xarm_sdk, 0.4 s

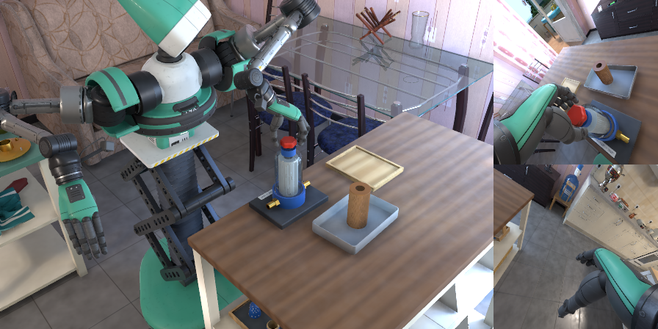R 370 -449 210, 0 1 -100, 97 -25 0, 96, tips 15 -12 123, 21 106 124, 4 106 125, -13 107 122, -28 104 102. L 423 126 229, 0 -1 -100, -57 -82 1, 54, tips 15 -12 124, 21 -81 126, 4 -81 125, -13 -82 122, -27 -84 109. Base. Camera 1259 -702 968, -64 52 -57, 65 76 -5
right.set_servo_cartesian([370.0, -449.2, 210.3, 180.0, -0.3, 75.7])
right.set_gripper_position(850)
right.move_thumb(15.0, -12.1, 123.1)
right.move_index(21.1, 105.7, 124.2)
right.move_middle(4.0, 106.3, 125.3)
right.move_ring(-12.5, 106.7, 121.6)
right.move_little(-28.1, 104.4, 102.2)
left.set_servo_cartesian([422.9, 125.9, 229.3, 179.7, -0.5, -34.4])
left.set_gripper_position(479)
left.move_thumb(14.9, -12.2, 124.5)
left.move_index(21.2, -81.4, 125.7)
left.move_middle(4.0, -81.3, 125.5)
left.move_ring(-12.7, -81.7, 121.8)
left.move_little(-27.2, -83.8, 108.8)
base.move(0.0, 0.0, 0.0)

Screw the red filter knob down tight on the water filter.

right.set_servo_cartesian([369.7, -449.0, 210.5, 180.0, -0.4, 75.7])
right.move_thumb(14.9, -12.0, 123.1)
left.set_servo_cartesian([424.2, 129.3, 230.7, 179.9, 0.1, 15.4])
left.move_thumb(14.7, -12.4, 124.5)
left.move_index(21.2, -82.2, 125.7)
left.move_middle(4.0, -81.9, 125.5)
left.move_ring(-12.7, -81.8, 121.8)
left.move_little(-27.6, -83.4, 109.6)
